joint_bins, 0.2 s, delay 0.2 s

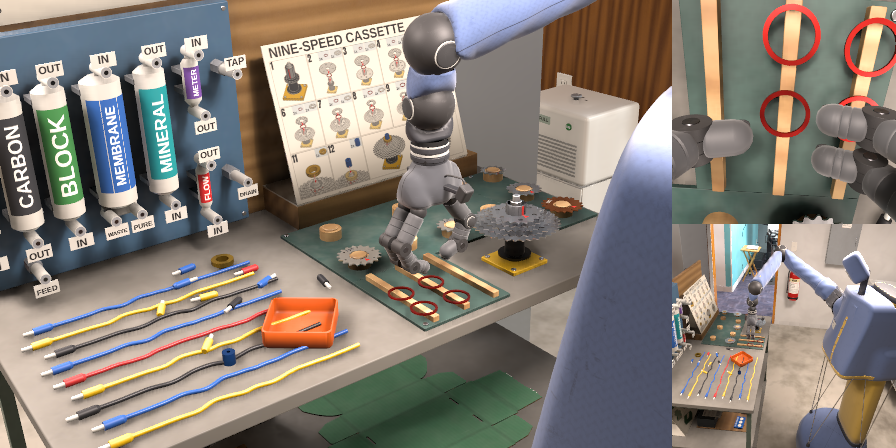R joints 124 51 -130 124 -69 11 79, 626 -328 873, -1 0 -100, 20 98 0, 39, tips 0 -32 158, 15 30 160, -15 30 160. Torso joints 583. Camera -172 675 1521, 65 -64 -41, -72 -69 -5

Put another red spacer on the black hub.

125 128 128 128 129 125 128 69 128 128 128 128 128 128 128 128 128 128
